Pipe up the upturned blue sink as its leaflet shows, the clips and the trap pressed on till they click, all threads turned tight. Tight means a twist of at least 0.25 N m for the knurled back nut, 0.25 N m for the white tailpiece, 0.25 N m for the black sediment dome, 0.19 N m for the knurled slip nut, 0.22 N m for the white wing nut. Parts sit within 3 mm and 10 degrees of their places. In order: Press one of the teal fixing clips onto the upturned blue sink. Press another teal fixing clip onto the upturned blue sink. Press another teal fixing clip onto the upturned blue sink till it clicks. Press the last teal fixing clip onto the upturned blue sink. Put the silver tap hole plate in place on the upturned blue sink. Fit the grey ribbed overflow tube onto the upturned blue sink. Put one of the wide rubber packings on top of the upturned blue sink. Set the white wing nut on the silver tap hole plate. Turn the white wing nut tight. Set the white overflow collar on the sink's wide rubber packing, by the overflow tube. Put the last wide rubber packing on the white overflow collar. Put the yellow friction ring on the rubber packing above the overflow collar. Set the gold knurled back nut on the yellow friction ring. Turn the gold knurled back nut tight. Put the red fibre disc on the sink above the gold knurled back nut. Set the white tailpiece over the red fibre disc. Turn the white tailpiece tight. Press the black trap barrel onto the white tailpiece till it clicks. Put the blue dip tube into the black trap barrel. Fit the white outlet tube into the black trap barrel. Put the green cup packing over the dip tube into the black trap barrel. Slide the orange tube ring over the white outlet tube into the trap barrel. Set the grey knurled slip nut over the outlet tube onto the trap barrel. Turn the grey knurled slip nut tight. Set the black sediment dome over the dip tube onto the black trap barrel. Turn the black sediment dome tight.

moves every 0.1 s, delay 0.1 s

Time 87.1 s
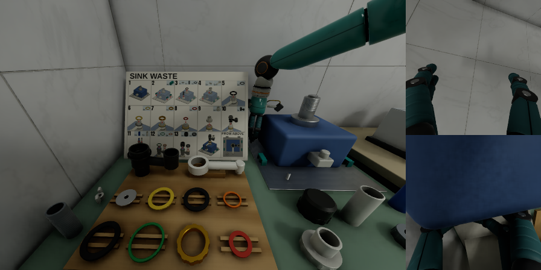C528 R546562369494600500478498402018t500480645i512529647m488502639e594474316 L464344279423509564521597511126t500575645i512426647m488426647e495412240 E473529

Ri500466487m500501501
hold
hold
hold
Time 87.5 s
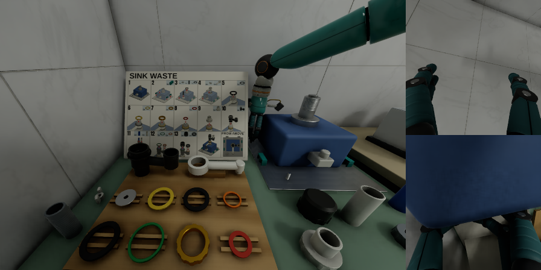C528 R546562369494600500478498402019t500480645i512529647m488502640e594474316 L464344279423509564521597511126t500575645i512426647m488426647e495412240 E473529

R500501500
R500503499
R500505499
R501507500t500521491i500465486m500499499
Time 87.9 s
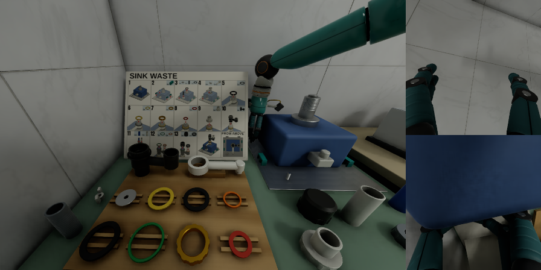C528 R546562369493600500478499402019t500480645i512529647m488502640e594474316 L464344279423509564521597511126t500575645i512426647m488426647e495412240 E473529

R501500500
hold
Ri500466486m500501500
hold
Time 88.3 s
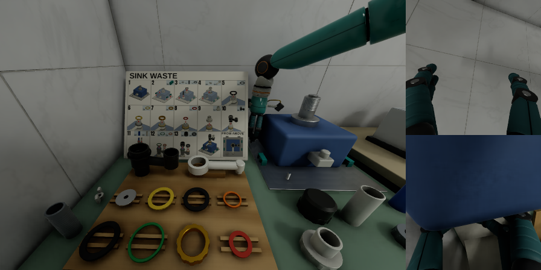C529 R547562369494600500478498402019t500480645i512529646m488502639e594474316 L464344279423509564521597511126t500575645i512426647m488426647e495412240 E473529

hold
hold
hold
R500502500
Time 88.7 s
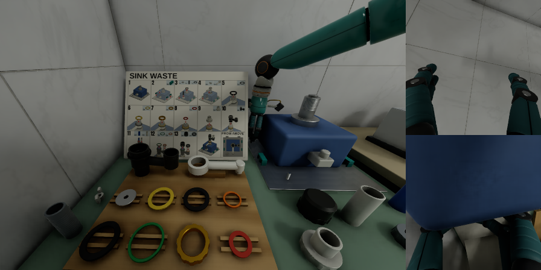C528 R547562369494600500478498402019t500480645i512529646m488503639e594474316 L464344279423509564521597511126t500575645i512426647m488426647e495412240 E473529

R500503500
R500504500
R500504500
R500504500
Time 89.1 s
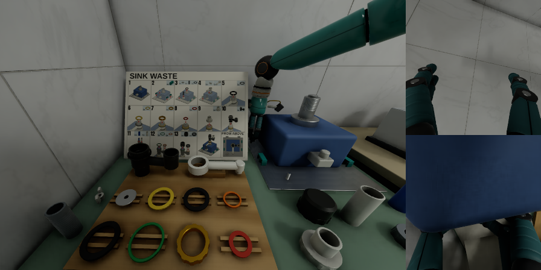C528 R546563369494600500478498402019t500480645i512529646m488503639e594474316 L464344279423509564521597511126t500575645i512426647m488426647e495412240 E473529

hold
R501503500
R500499501
R499499501
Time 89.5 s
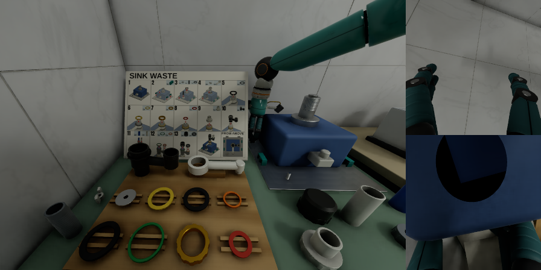C527 R548564373494600499478498402019t500480645i512529646m488503639e595474320 L465344283423509564521597511126t500575645i512426647m488426647e496412245 E473529

R499502501
R500505501
R500506500
R499505500499500499500
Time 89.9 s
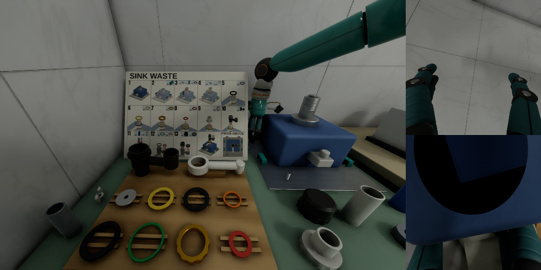C528 R547565369494600500478498402019t500480645i512529646m488503639e593475316 L464344279423509564521597511126t500575645i512426647m488426647e495412240 E473529

R499504500
R499503500
R500503500
R500504500499500500500
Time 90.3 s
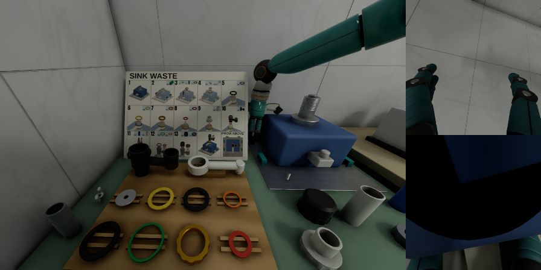C528 R547566369495600499478498403019t500480645i512529646m488503639e592476316 L464344279423509564521597511126t500575645i512426647m488426647e495412240 E473529

hold
R499503499
R499504499
R499505499
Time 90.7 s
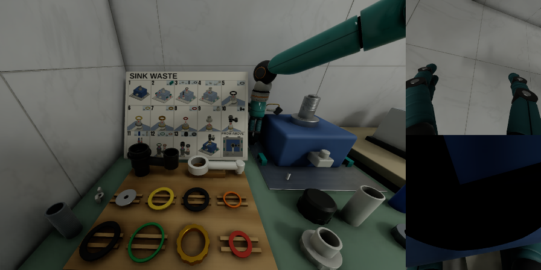C528 R547566369495600498478497403019t500480645i512529646m488503639e592476316 L464344279423509564521597511126t500575645i512426647m488426647e495412240 E473529

R500505499499499500500
R500505499
R500506499499500499500 L500500501
R500506498499500499500
